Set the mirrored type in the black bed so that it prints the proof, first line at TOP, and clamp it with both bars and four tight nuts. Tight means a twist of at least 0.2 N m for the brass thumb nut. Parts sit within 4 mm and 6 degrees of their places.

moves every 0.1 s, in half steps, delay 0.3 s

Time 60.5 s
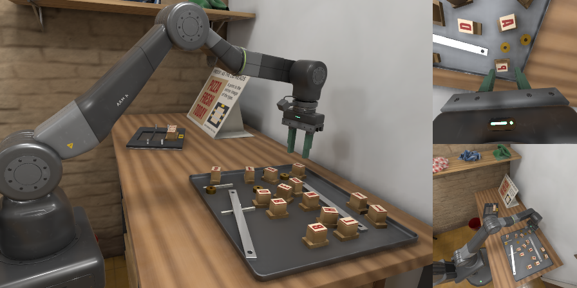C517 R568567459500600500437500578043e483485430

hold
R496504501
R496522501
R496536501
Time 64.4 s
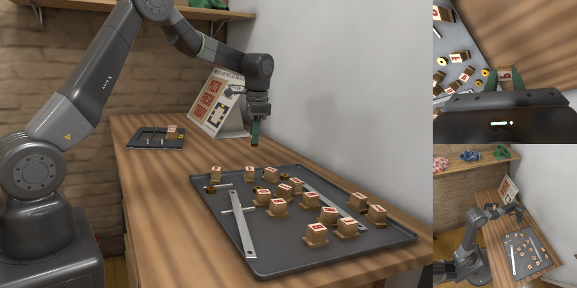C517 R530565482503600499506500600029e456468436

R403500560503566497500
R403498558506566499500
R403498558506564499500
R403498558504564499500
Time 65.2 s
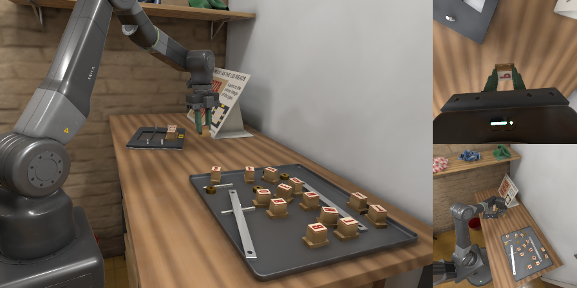C517 R486565510507600500588494547029e435464443

R416518551504540499500
R430536541502522500500
R459546524502508500500
R485542508502502500500
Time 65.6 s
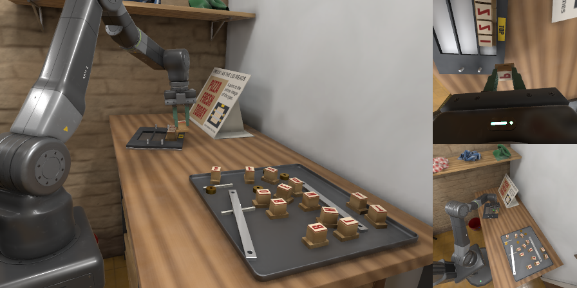C517 R468565521508600500599492512029e426465449

R500524498
R499508496
R499500496
hold
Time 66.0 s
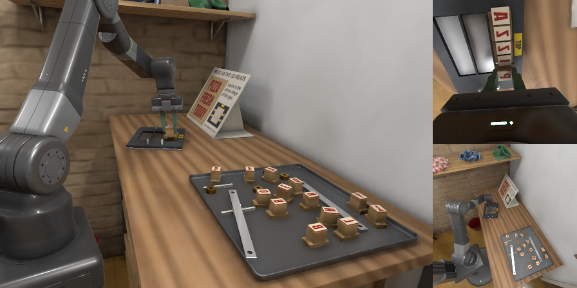C517 R461575526509600500599491506029e424469453

hold
hold
hold
R501498496
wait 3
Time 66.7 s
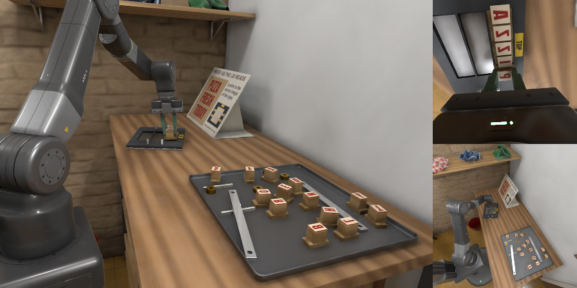C517 R461575526509600500599491506029e424469453

R501500498
R503502495
R501504496
R499506496
R498504499
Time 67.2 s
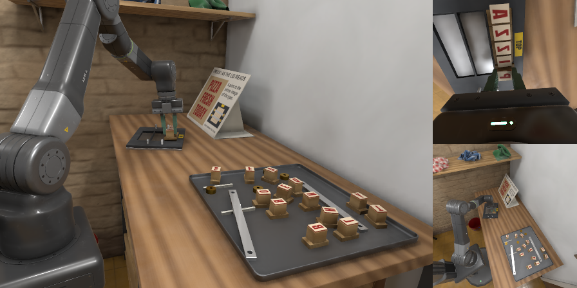C517 R461576526509600500599491506029e424469454

R496502499
R497502497501500506500
R499504496501500512500
R501508498499500513500
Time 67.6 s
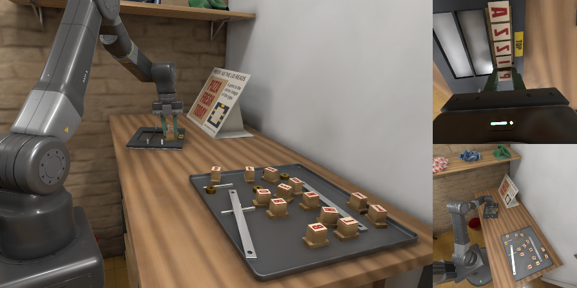C517 R461577526509600500599491506029e424469454

R500508498498500511500
hold
R499500496
hold
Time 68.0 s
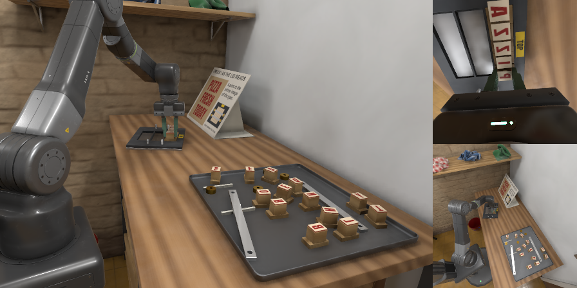C517 R462578526502600500600498506029e427470455

hold
R499500496500500500511
hold
hold
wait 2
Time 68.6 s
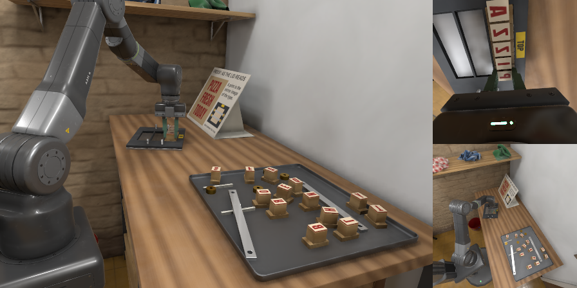C517 R462579526500600500600500506029e427470455

hold
R500482498
R500458498
R512444483
R532446455500500500503
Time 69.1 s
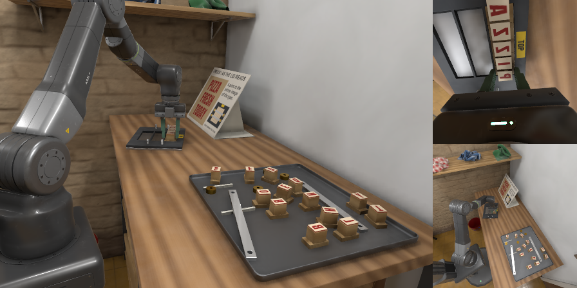C517 R461579525500600500600500506040e427470455

R554462432
R564482417500502500500
R569494411
R569498409500502500500
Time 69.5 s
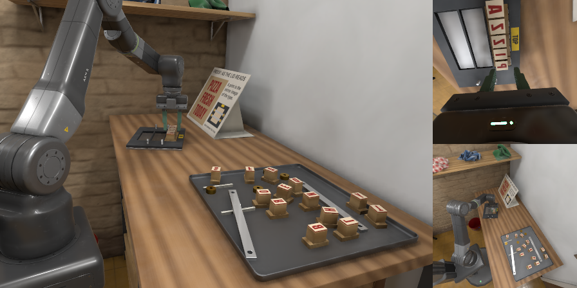C517 R466568520500600500600500506040e429464446

R569498411500504500500
R571498409
R571498409
R571498411500502498500
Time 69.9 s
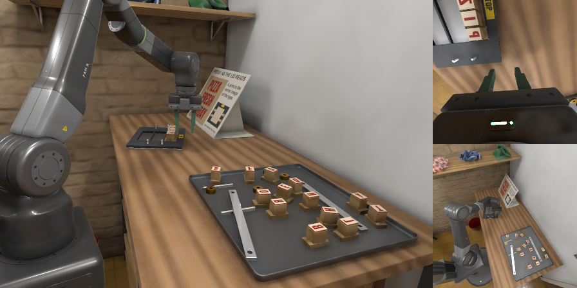C517 R481567502500600500600500505043e434460437

R569500411
R569498410498502500500
R569498410498504500500
R569498411
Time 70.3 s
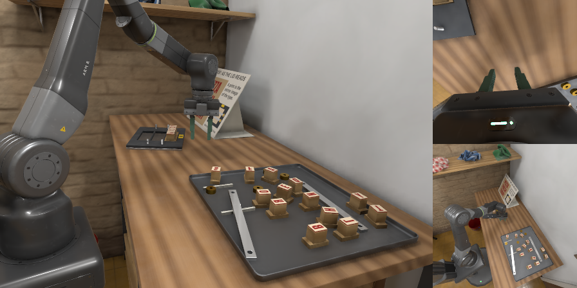C517 R498567480500600501600500503043e440458429

R569500411500502498500
R569498411500502498500
R569498411
R569498411500502500500
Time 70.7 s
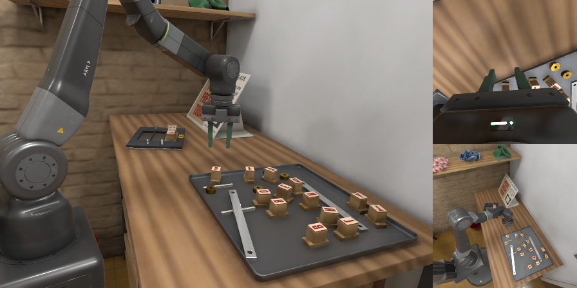C517 R512567464499600500600501501043e447458422

R569500411500504500500
R569498411
R567498412498502499500
R567498412
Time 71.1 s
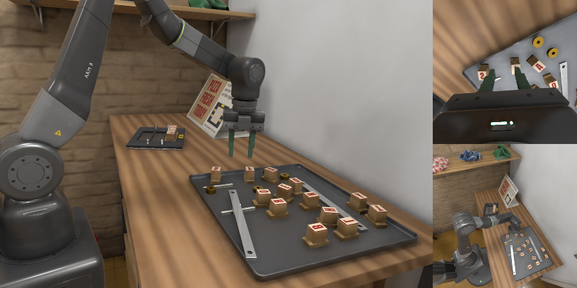C517 R529567443499600501600501499043e455460416

R569500411500502498500
R569500411500504500500
R568498414
R568498414500502498500
